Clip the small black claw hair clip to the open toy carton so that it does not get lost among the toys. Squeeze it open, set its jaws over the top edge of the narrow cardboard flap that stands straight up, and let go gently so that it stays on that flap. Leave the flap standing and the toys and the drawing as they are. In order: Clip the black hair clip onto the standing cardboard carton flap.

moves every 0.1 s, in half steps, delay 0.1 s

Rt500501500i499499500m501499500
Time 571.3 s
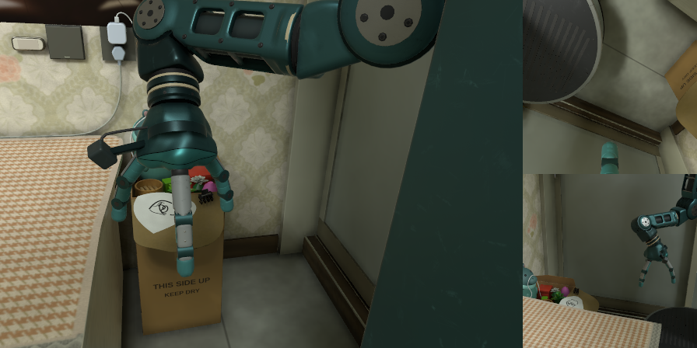C526 R480574362500600500472500596148t500416653i573542653m427542653e533506349

Rt500504500i493496501m507496501
Rt500523506i479488506m521488506
Rt500531507i479488505m521488505
Rt500531505i479488503m519489503
Rt500531501i479488501m512493500
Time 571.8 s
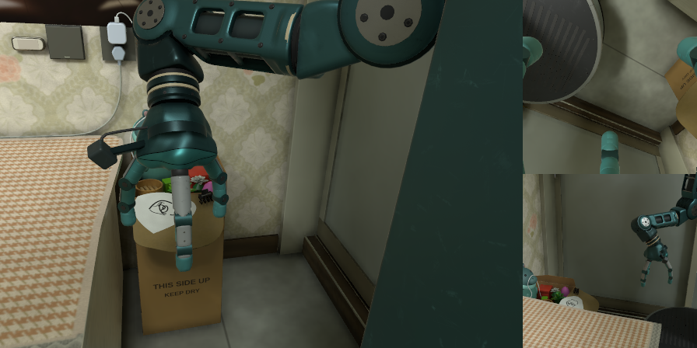C526 R480574362500600500472500596104t500442659i553531658m447531658e533506349

Rt500531498i480488500m509495499
Rt500530494i482490499m507496498
Rt500525493i483490498m506496498
Ri484491497m506496497
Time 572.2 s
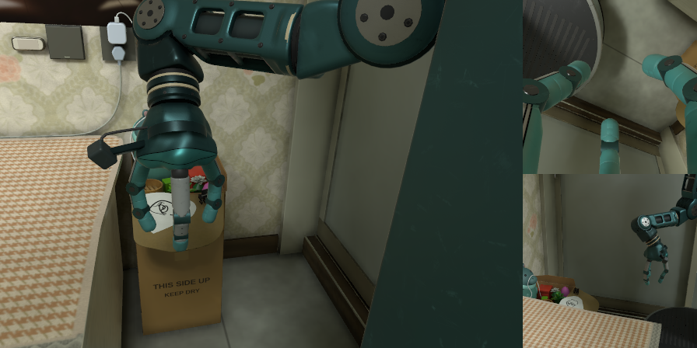C526 R480574362500600500472500596051t500481656i530517658m459524656e533506349

Rt500507498i485491497m506497497
Ri486492496m505497497
Ri489494497
hold
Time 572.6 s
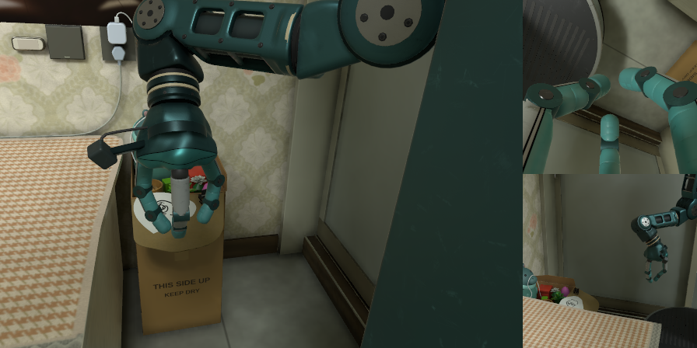C526 R480574362500600500472500596024t500492652i512507654m466520653e533506349

R491500514503496504500
R478500536507490508500
R467498559514484511500
R458496577520478514500
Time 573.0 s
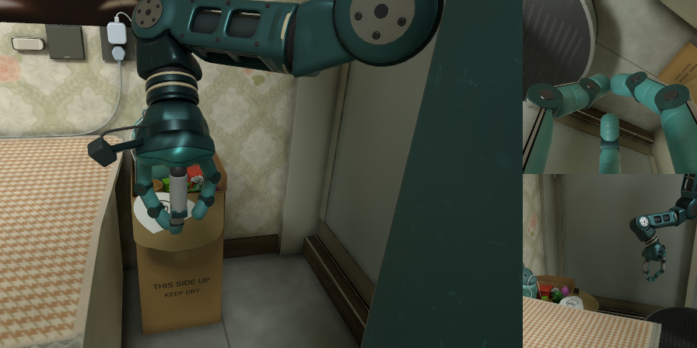C526 R477574367496600504467495594021t500491652i508505653m467519652e530506351

R458492586520474514500
R461488590520472514500
R464484589521472512500
R468480589521472508500
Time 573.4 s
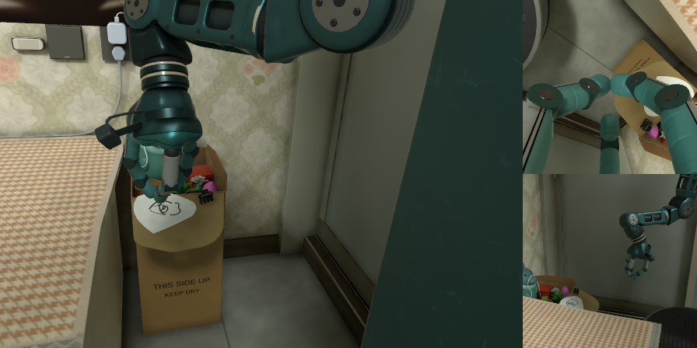C526 R467572387483597516451477584021t500491652i508505653m467519652e523504357

R474478590520470505500
R480476588519468502500
R485474586520468501500
R490472586519468498500
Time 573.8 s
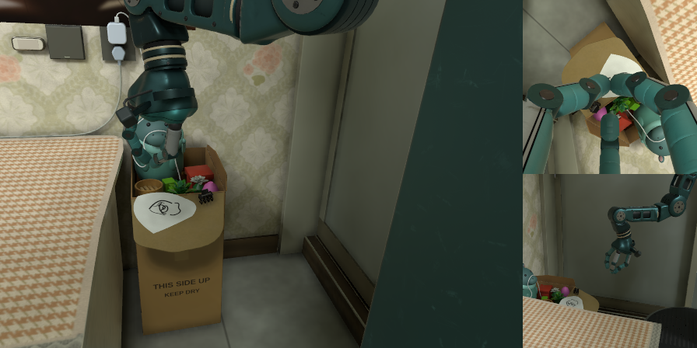C526 R462567407474593525434464566021t500491652i508505653m467519652e516501364

R495470584517468493500
R500468582516468490500
R507466581514468489500
R513466579512468488500
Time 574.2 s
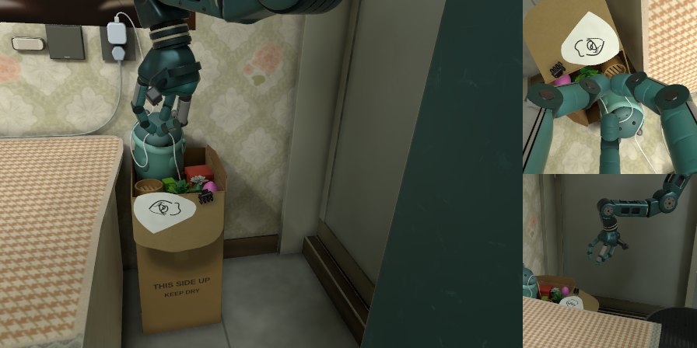C526 R461560425472591529418461543021t500491652i508505653m467519652e511496373

R519464576510470485500
R525462572509470482500
R530460572508470479500
R536458568507472477500
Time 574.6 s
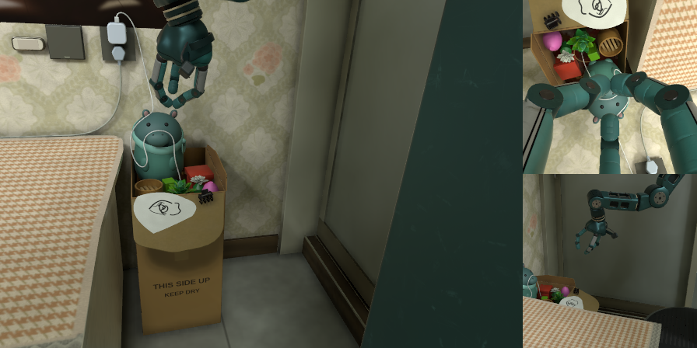C526 R466552442476593529407469519021t500491652i508505653m467519652e507491381

R539456566503474475500
R544456561501474474500
R543460554500478478500
R536468540500484482500
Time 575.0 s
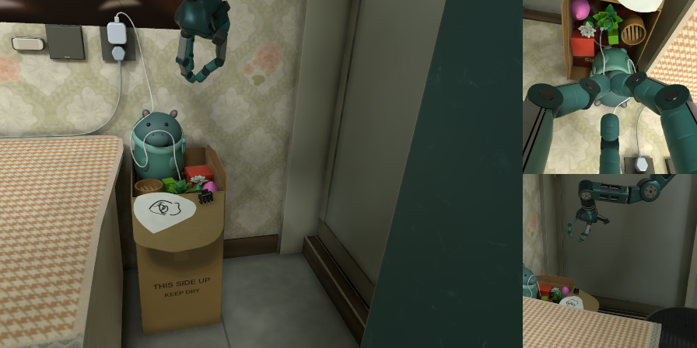C526 R475543456487595527401487499021t500491652i508505653m467519652e506485390

R524478523500490487500
R509492509
hold
hold
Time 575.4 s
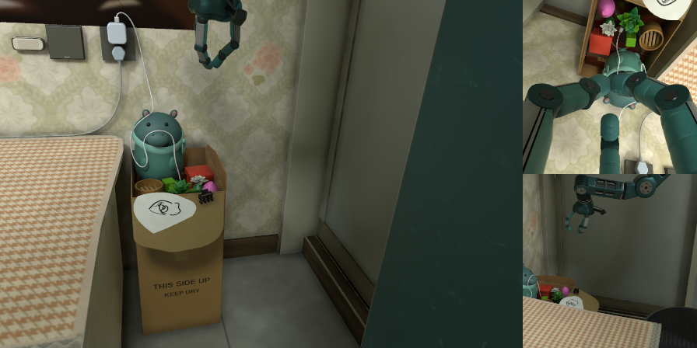C526 R479539461493596526400495492021t500491652i508505653m467519652e505483392

hold
R501502498
R501508498e501512498
R500518500e501520498
R500528500e500528500
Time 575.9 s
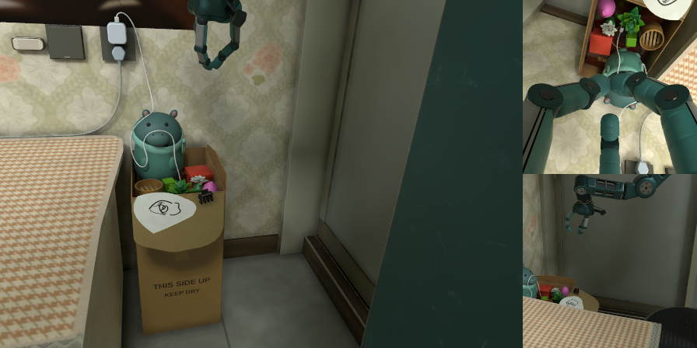C526 R479541461493596526400495493021t500491652i508505653m467519652e505486392

R499536502e500536500
R500542500e500542500
R500548500e500542500
R500550500e500542500
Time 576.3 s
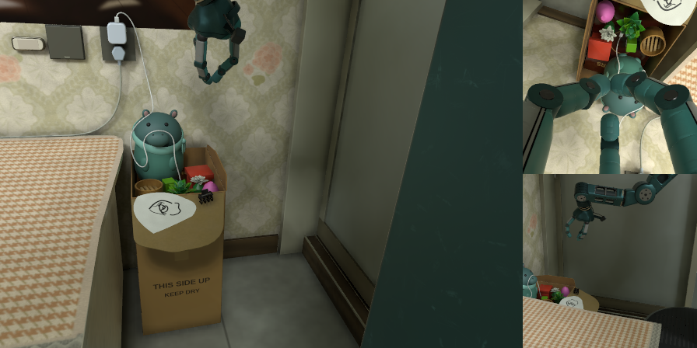C526 R479549461493596526400495493021t500491652i508505653m467519652e505494392

R500548500e500542500
R500542500e500542500
R500540500e500542500
R500540500e500542500
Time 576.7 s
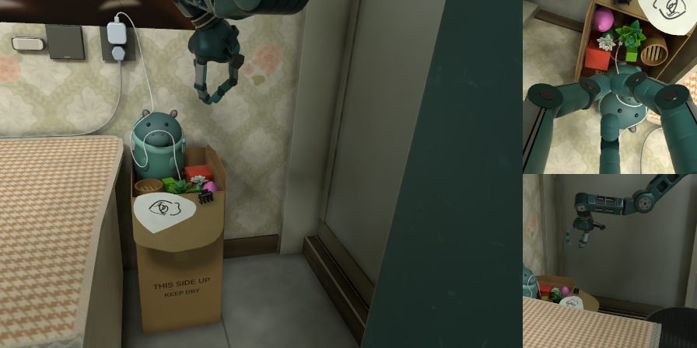C526 R479560461493596526400495493021t500491652i508505653m467519652e505503392

R500542500e500542500
R500540500e500542500
R500540500e500542500
R500542500e500542500
